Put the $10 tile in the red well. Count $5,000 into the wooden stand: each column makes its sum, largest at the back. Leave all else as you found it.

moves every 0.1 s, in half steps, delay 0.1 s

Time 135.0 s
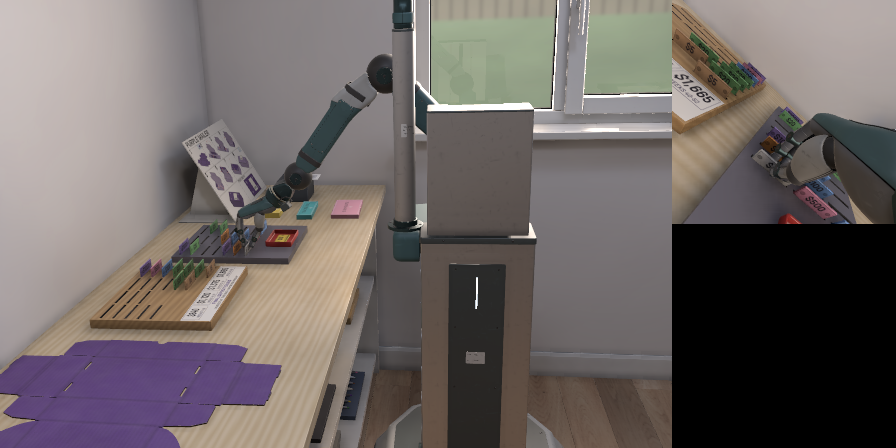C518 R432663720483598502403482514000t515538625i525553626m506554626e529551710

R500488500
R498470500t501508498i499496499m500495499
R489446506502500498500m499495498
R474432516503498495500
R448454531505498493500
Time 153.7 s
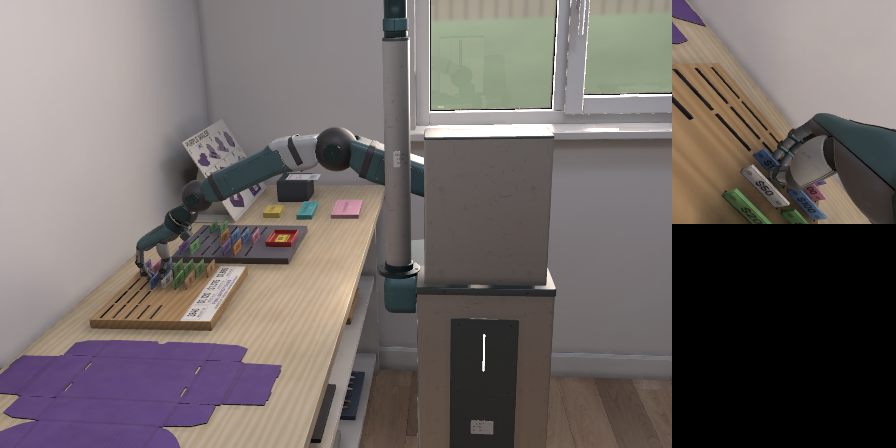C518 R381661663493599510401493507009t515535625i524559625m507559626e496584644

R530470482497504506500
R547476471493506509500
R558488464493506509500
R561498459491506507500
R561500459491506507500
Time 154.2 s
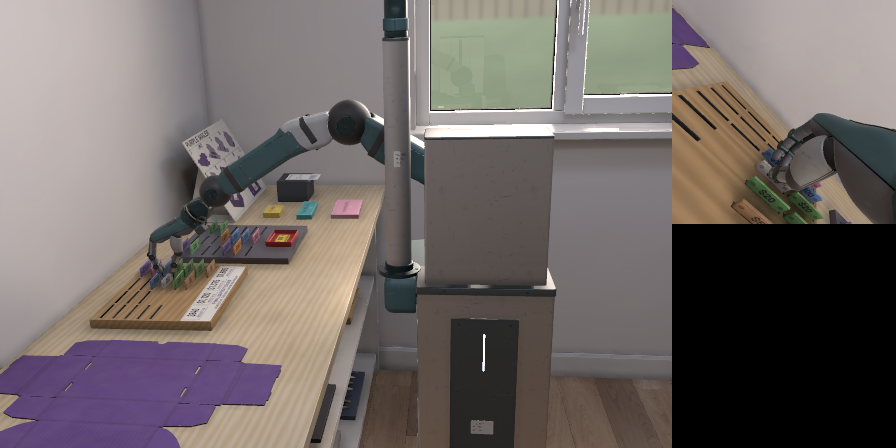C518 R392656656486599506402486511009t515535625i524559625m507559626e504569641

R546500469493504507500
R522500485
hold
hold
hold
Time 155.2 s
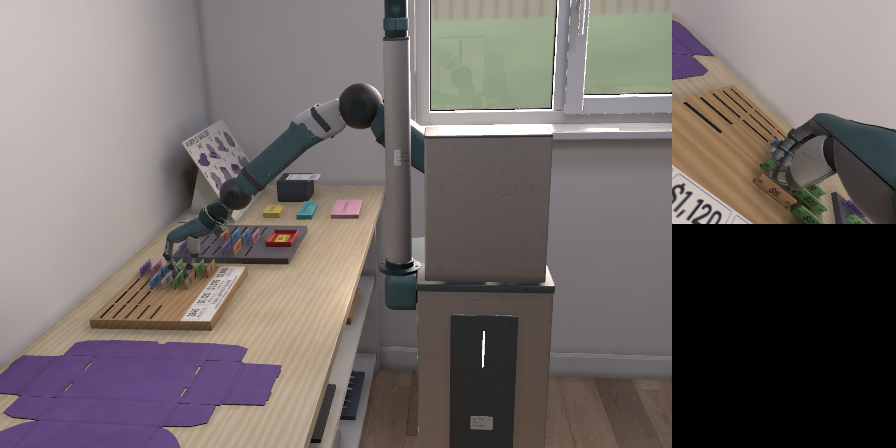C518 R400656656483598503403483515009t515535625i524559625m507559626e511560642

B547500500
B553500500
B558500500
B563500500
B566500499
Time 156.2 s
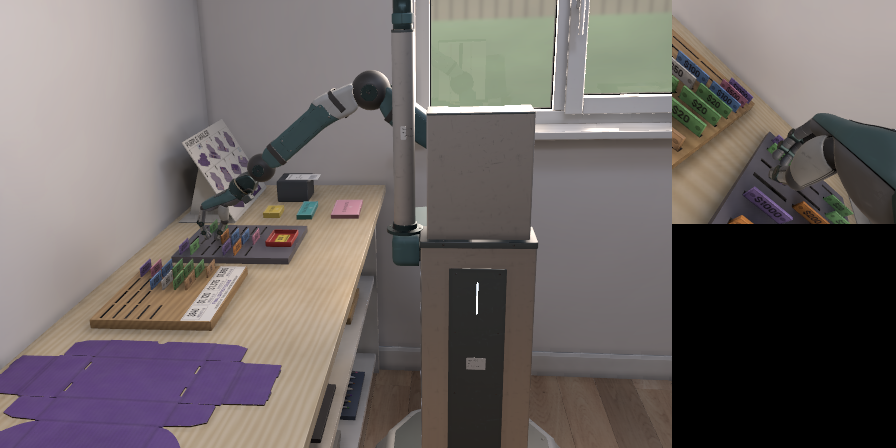C518 R409656721483598502403483515009t515535625i524559625m507559626e519560705

B550500500
B542500500
B534500500
B525500500
B514500499
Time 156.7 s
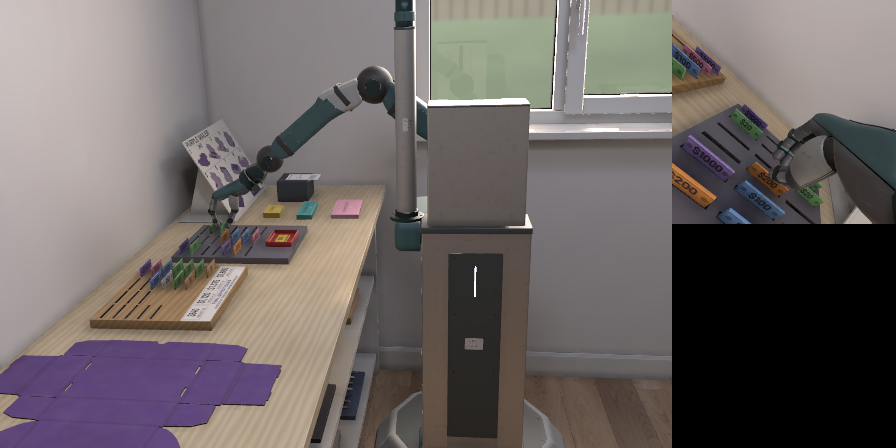C518 R412656744483598502403483515009t515535625i524559625m507559626e523560730

hold
hold
hold
hold
hold
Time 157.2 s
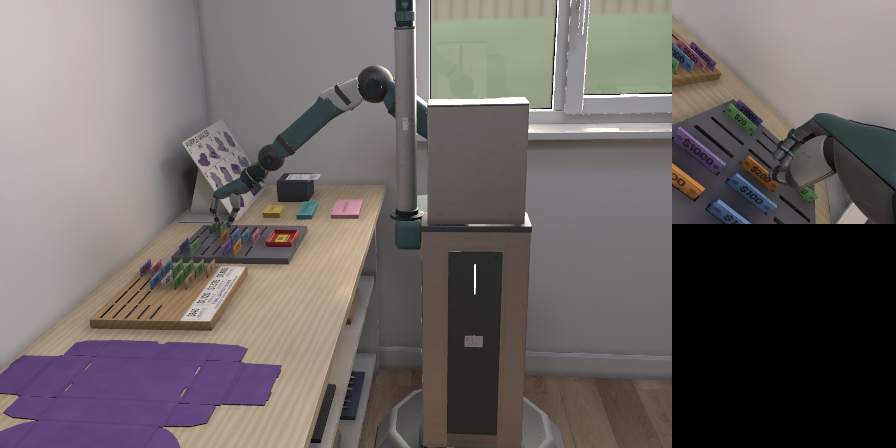C518 R413656747483598503403483515009t515535625i524559625m507559626e523560734

hold
R499518496
R499534492
R499536492
R501526496500500500500
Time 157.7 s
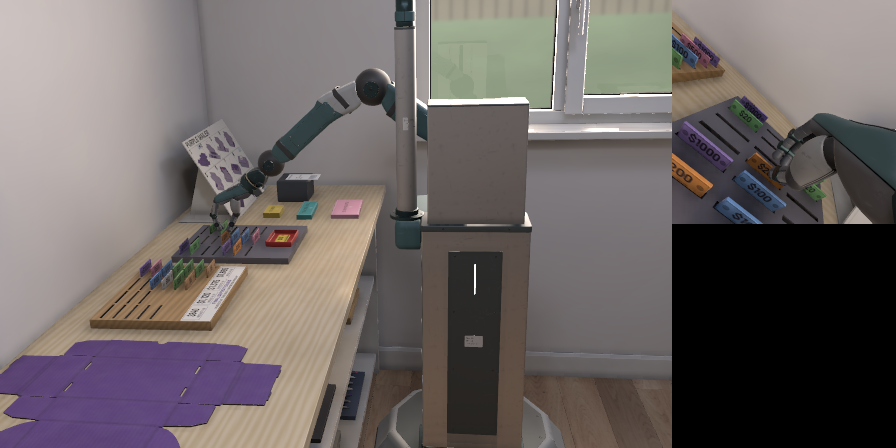C518 R412660746483599502403483515009t515535625i524559625m507559626e522562733

R502514500
hold
R500500500
Rt500506500i500496500m500494500
hold
Rt500506499i500496500m500494499
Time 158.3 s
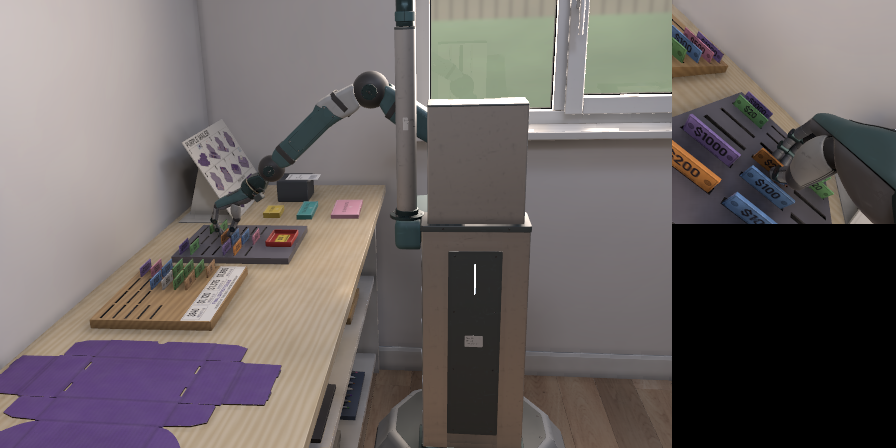C518 R413663745483599502403483515007t515536625i524558625m507558626e520564734

Rt500502499i500495500m500499499
hold
Rt500503499i500500499m500498499
Rt501508498i499499499m499496499
Rt501509498
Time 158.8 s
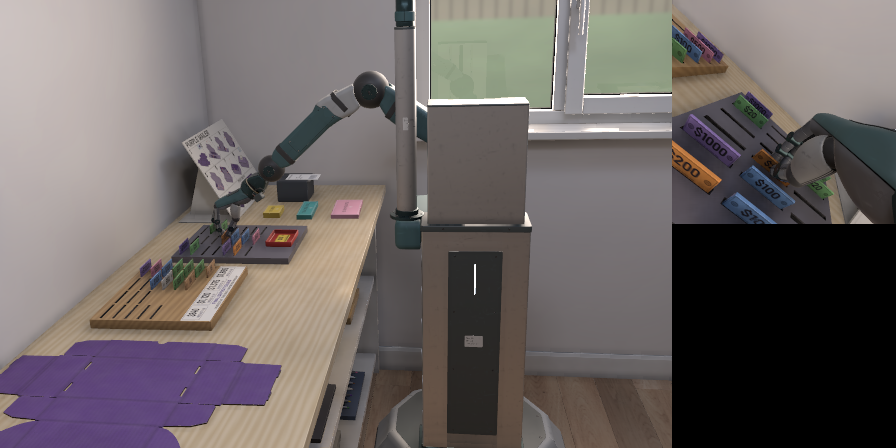C518 R413663745483599502403483515001t515538625i524554626m507554625e520564734

R500498500i499497499
R500486500t501507498m500496498
R500470500m500495498
R497448505502500498500
R486434512501498496500
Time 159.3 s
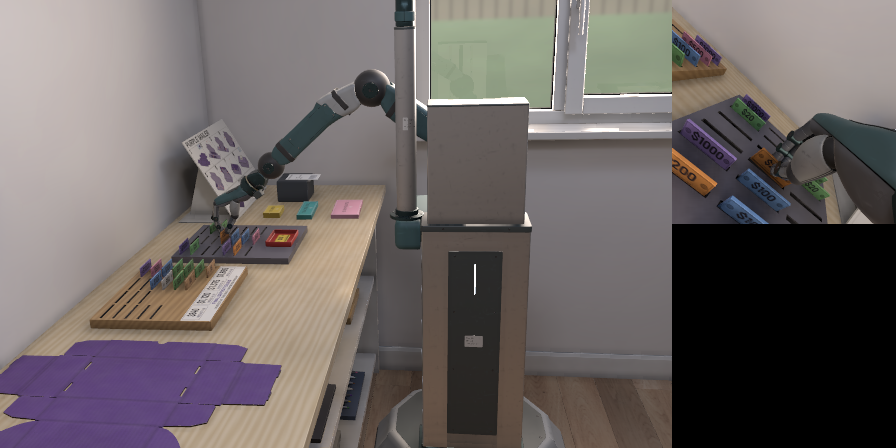C518 R413660745483599502403483515000t515540625i523555625m506554626e521562733

R464452529503498493500
R446482546505498493500
R435500554505500493500
R435500556505500495500
R435498556507498495500
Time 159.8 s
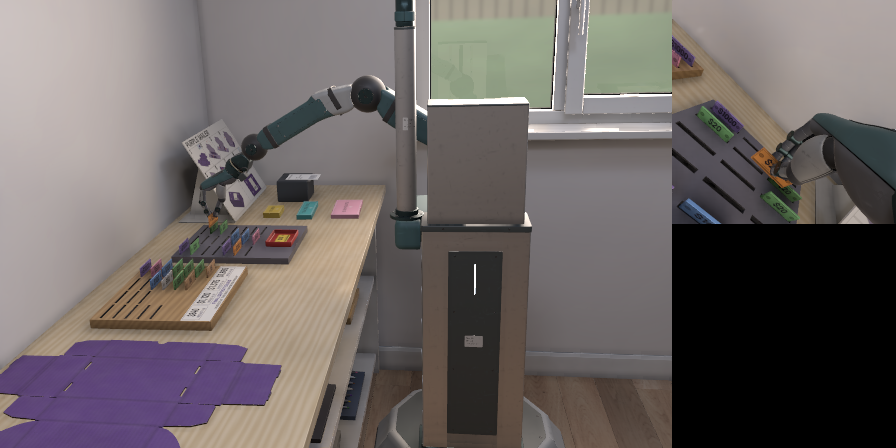C518 R402651754489599506402488513000t515540625i523555625m506554626e517569737

R439500553506498497500
R462500534504500499500
hold
hold
hold
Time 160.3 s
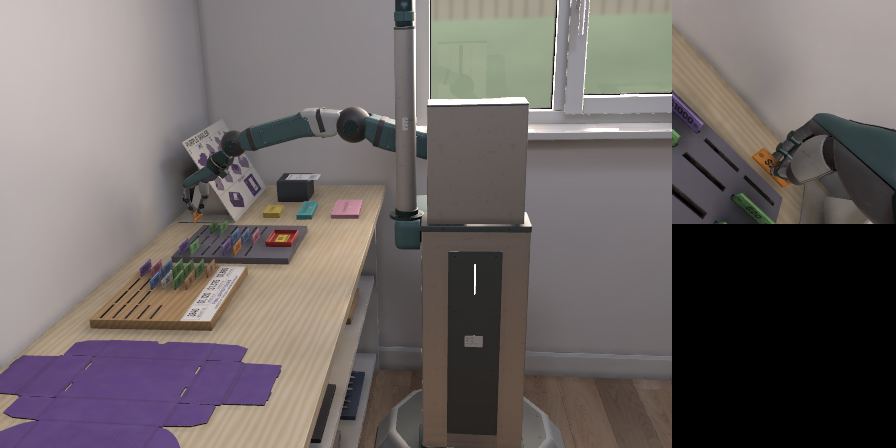C518 R390651765492599509401491512000t515540625i523555625m506554626e509588741

hold
hold
hold
R500498500
hold
hold
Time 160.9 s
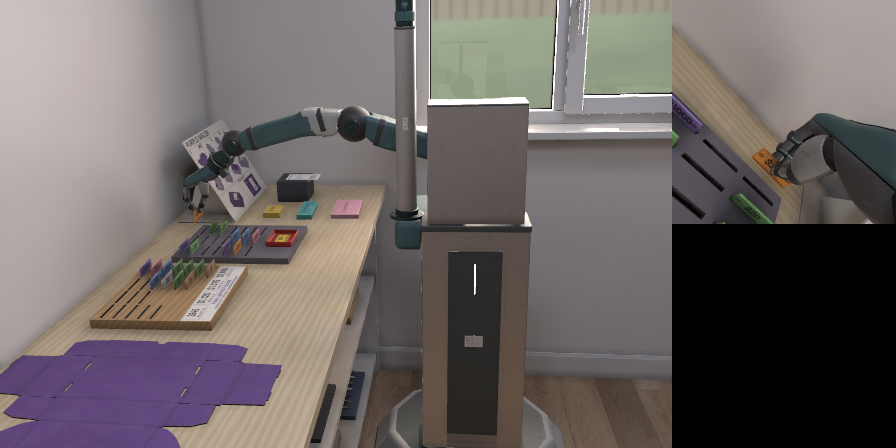C518 R390650765492599509401491512000t515540625i523555625m506554626e509588741

hold
B498500500
B491500500
B482500500
B472500500
Rt500507498 B463500500
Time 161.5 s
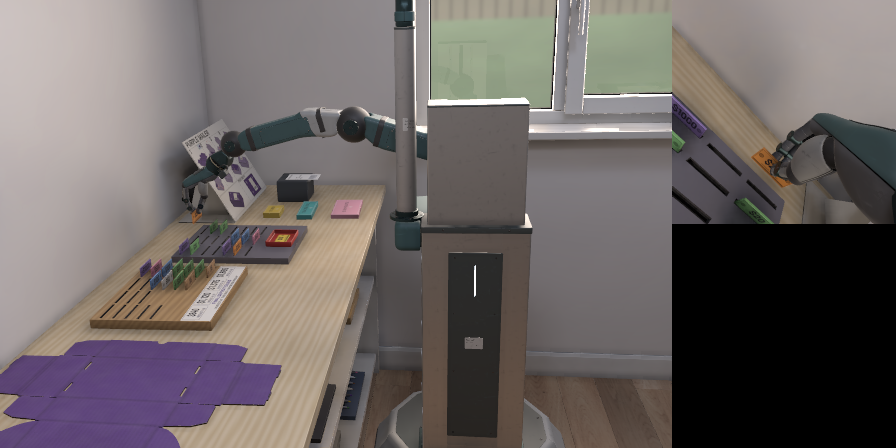C518 R389650761492599509401491512000t515540625i523555625m506554626e508588737

B455500500
B448500500
B442500500
B437500500
B434500500
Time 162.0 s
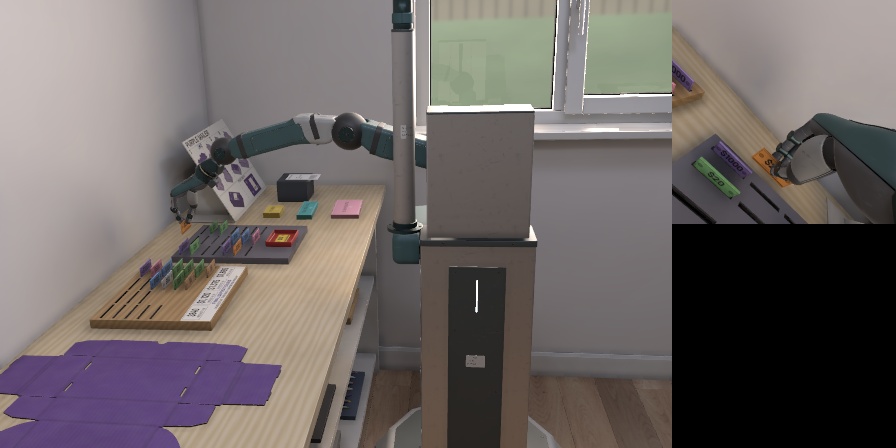C518 R386650736492599509401491512000t515540625i523555625m506554626e505588712

B432500500
B432500500
B433500500
B436500500
B440500501
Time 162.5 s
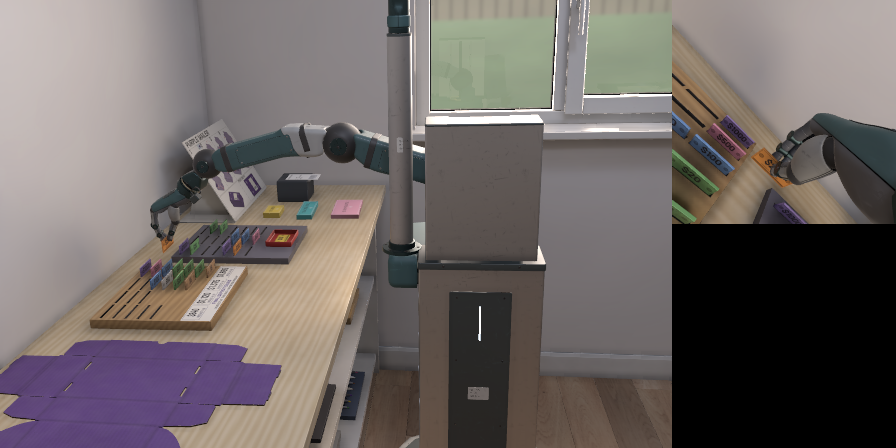C518 R381650699492599510401491512000t515540625i523555625m506554626e499588675

B445500500
B451500500
B459500500
B467500500
B477500500
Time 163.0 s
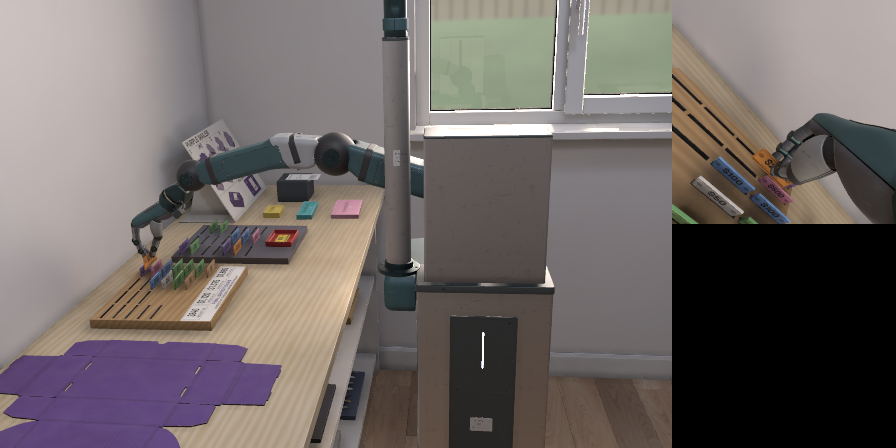C518 R377650670492599510401491512000t515540625i523555625m506554626e495588647

B486500500
hold
hold
hold
hold
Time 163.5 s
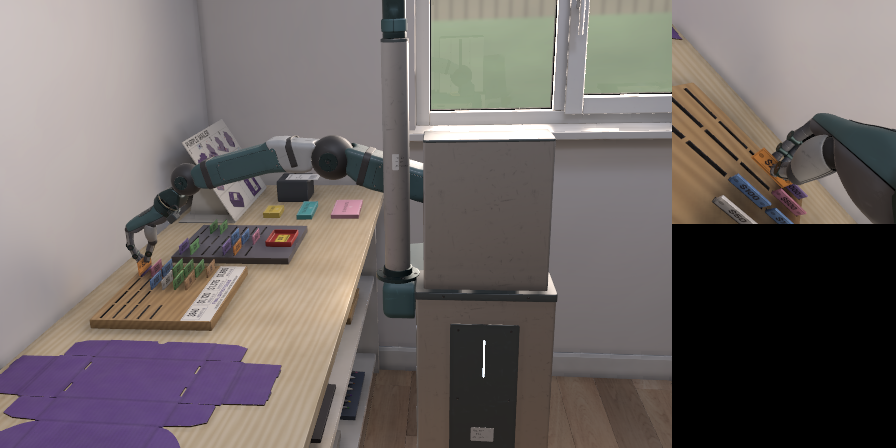C518 R376650664492599509401491512000t515540625i523555625m506554626e494588640

hold
hold
R502518502506494497500
R502534502510488497500
R498534500506492497500
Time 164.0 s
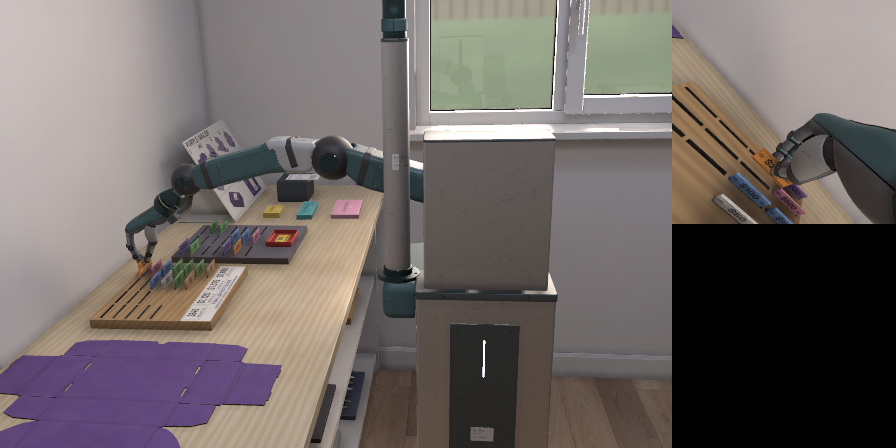C518 R376651664492599510401491511000t515540625i523555625m506554626e494588640

R496528501
R492522501
R490516501
R494512497t499507497m500497498
R499510494
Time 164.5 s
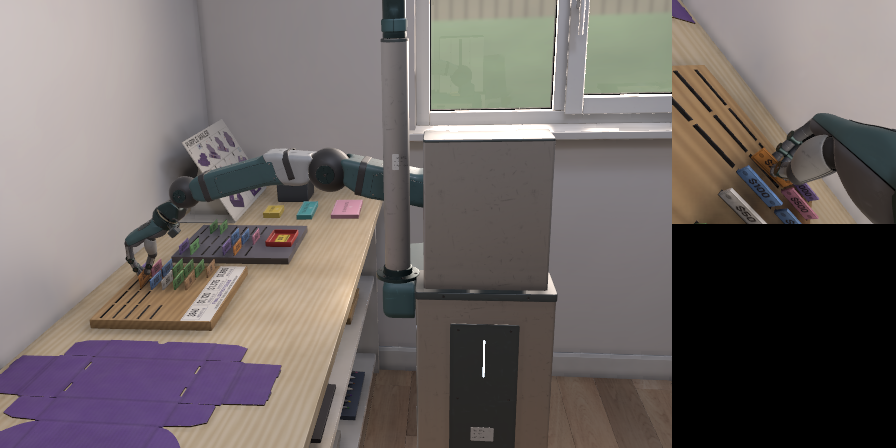C518 R374659664493599513400493506000t515540625i523555625m506554626e492595640

R501510496
R502510500
hold
R500502500
hold
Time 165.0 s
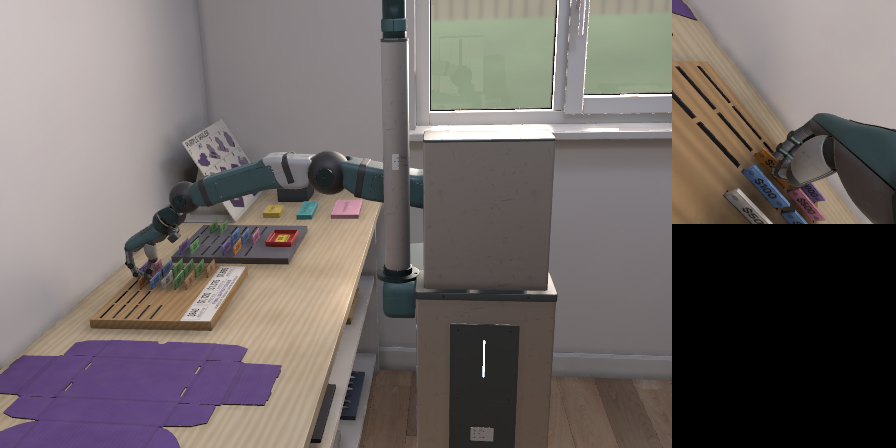C518 R374662664493599513400492506000t514540624i523555625m507554625e492596640

hold
Rt500505498i500498499m500497499
Rt500502500i500499500m500499500
Rt500499500i500501500m500501500
Rt500497500i500503500m500503500
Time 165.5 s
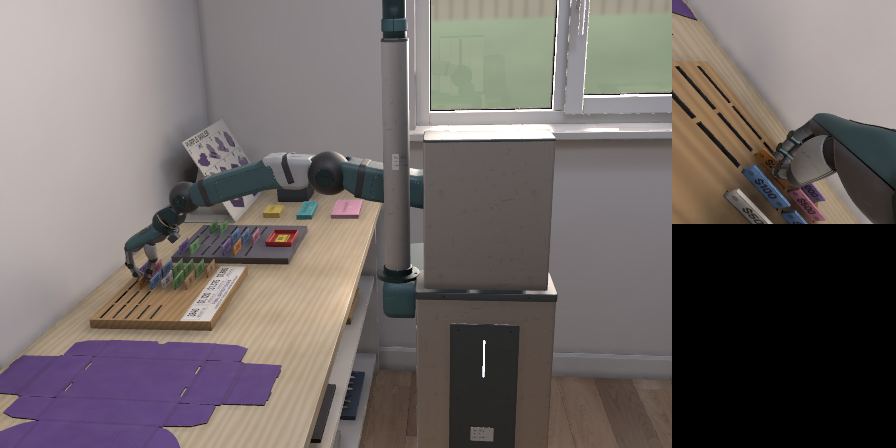C518 R374662664493599513400492506000t514539624i524555625m507554626e492596640

Rt500497500i500504500m500504500
Rm500503500
Rt501498500i500501500m500502500
hold
R500498500
R500486500
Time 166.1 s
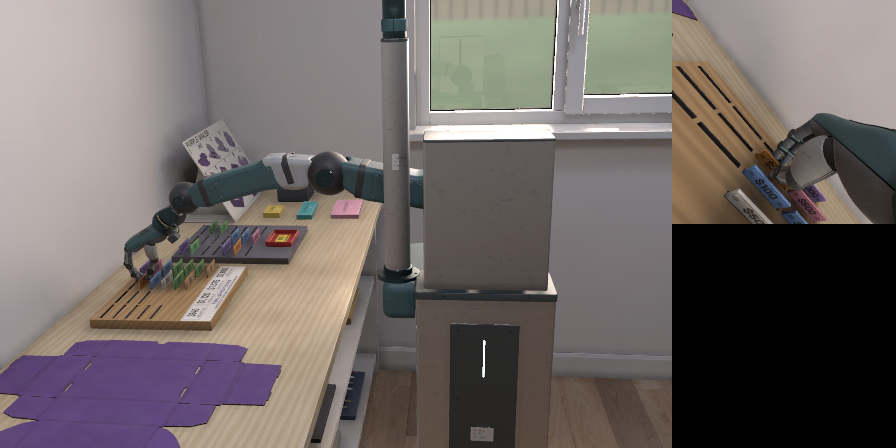C518 R374662663493599513400492506008t514536624i524558625m507558626e492596640

R501474496
R505470475495504507500
R505474453490508512500
R507484434486510514500
R509494432484508512500
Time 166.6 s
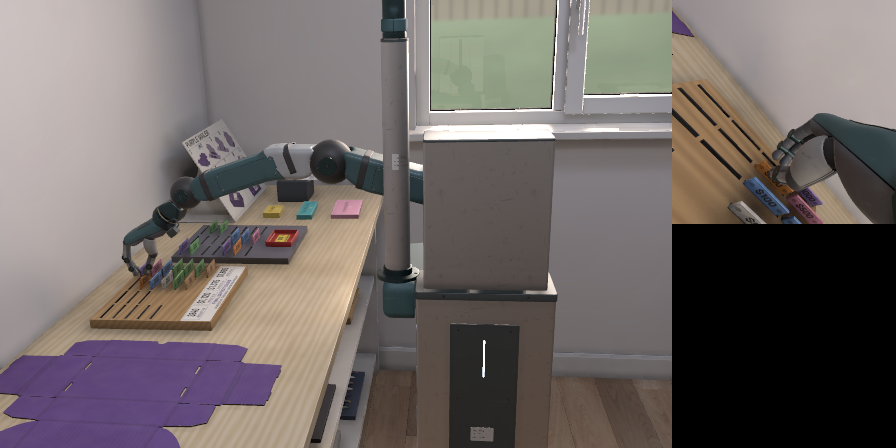C518 R374656658489599509401488509008t515535624i524558625m507558626e494588638

R506498457489506508500
R502500486
R500502498500500500500
R500500498
hold
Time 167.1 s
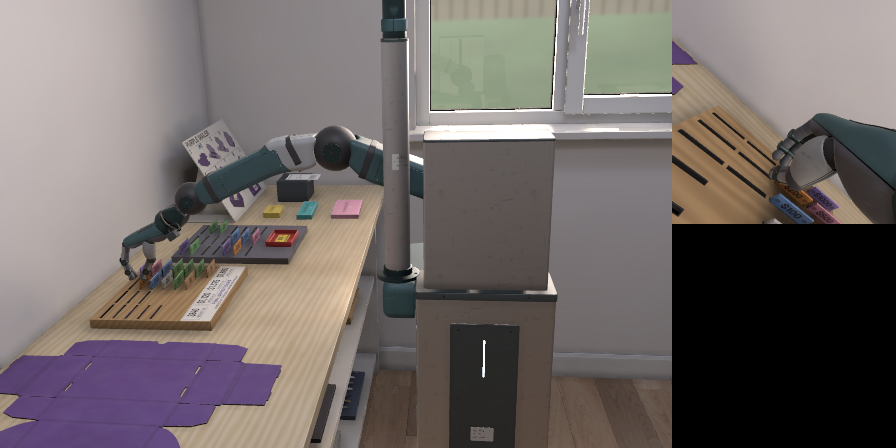C518 R375656649483599502403483515008t515535624i524558625m507558626e496581634

B506500500
B516500500
B528500500
B538500500
B547500500
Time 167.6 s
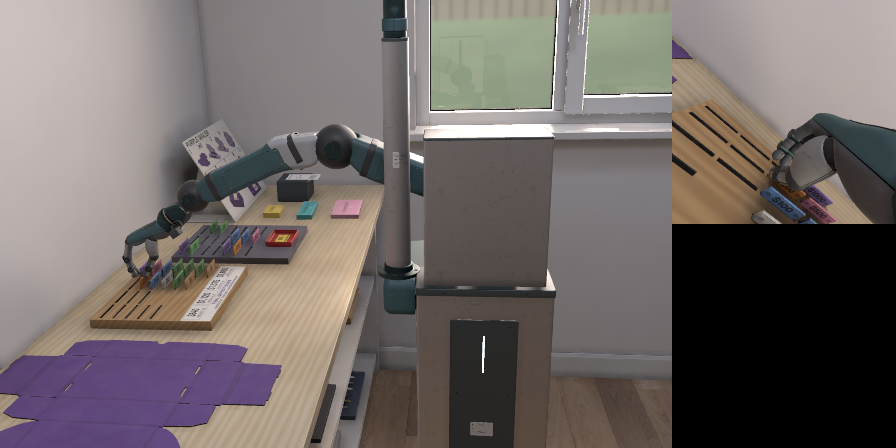C518 R376656655483599503403483515008t515535624i524558625m507558626e497581641

B555500500
B560500501
B564500501
B565500500
B564500500
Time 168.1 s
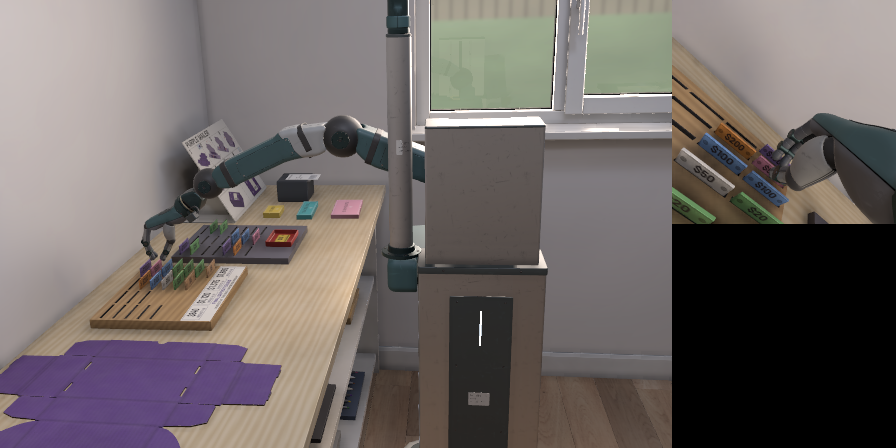C518 R380656685483599503403483514008t515535624i524558625m507558626e501581671

B562500500
B557500500
B549500500
B541500500
B531500500
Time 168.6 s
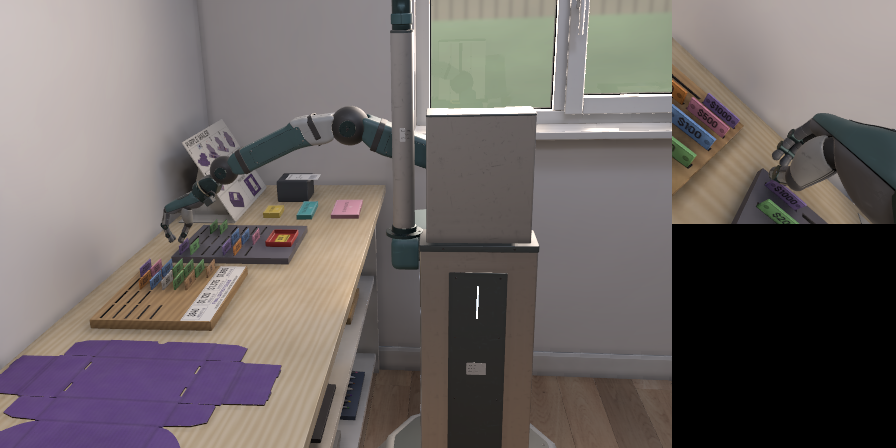C518 R385656717483599502403483515008t515535624i524558625m507558626e505581703

B520500500
hold
hold
hold
hold
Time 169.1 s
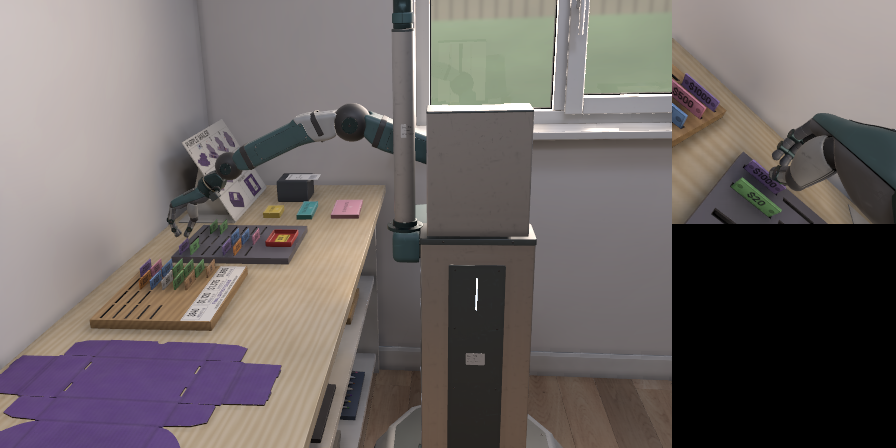C518 R386656726483599503403483514008t515535624i524558625m507558626e507581712

hold
hold
R503518504
R503534508
R501536506
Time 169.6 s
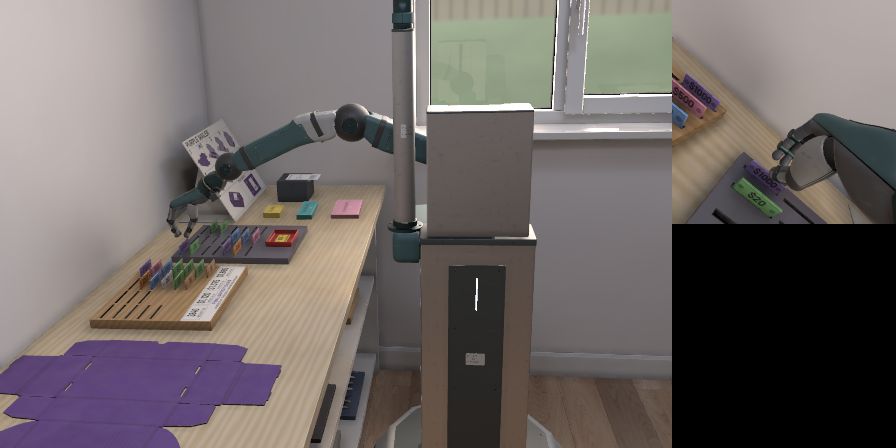C518 R386657726483598503403483515008t515535624i524558625m507558626e506582712

R500526502
hold
R500504502
hold
R502500500t500505500i500496500m500494500
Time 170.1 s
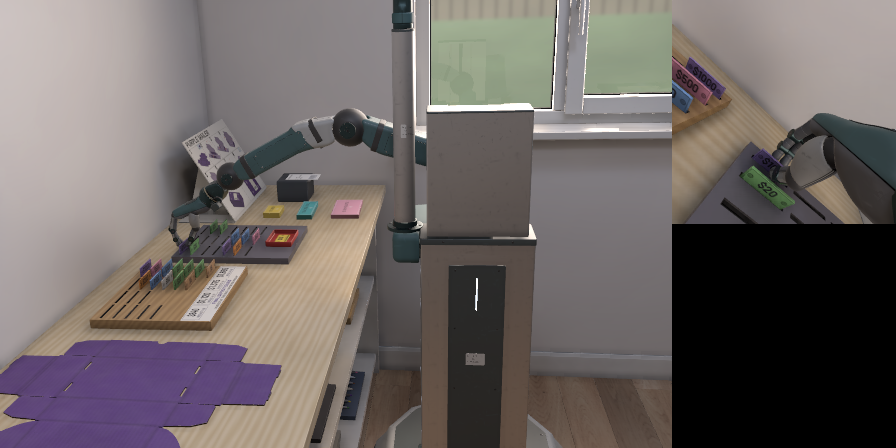C518 R386663727483599503403483515008t515535624i524558625m507558626e505585712

hold
Rt500505500i500495500m500494500
Rt500502500i500495500m499498499
Rt501503499i500499500m499497499
R500500500t501507498i499499499m499496498
